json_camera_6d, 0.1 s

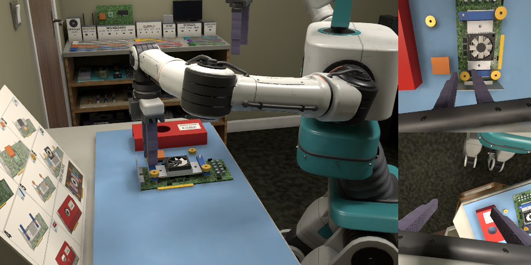R 123 -265 1228, 0 91 41, -26 40 -88, 128. L -124 62 1039, -1 91 41, 33 39 -86, 32. Base. Camera 1393, 0 -91 -41
{"right": {"position": [0.123, -0.265, 1.228], "rotation": [0.965, 0.109, -0.238, -0.262, 0.399, -0.879], "gripper": 0.128}, "left": {"position": [-0.124, 0.062, 1.039], "rotation": [0.942, -0.134, 0.307, 0.335, 0.393, -0.857], "gripper": 0.032}, "base": [0.000, 0.000, 0.000]}

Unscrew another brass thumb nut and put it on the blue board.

{"right": {"position": [0.123, -0.265, 1.228], "rotation": [0.965, 0.109, -0.238, -0.262, 0.399, -0.879], "gripper": 0.128}, "left": {"position": [-0.124, 0.062, 1.039], "rotation": [0.989, 0.065, -0.132, -0.147, 0.411, -0.900], "gripper": 0.032}, "base": [0.000, 0.000, 0.000]}
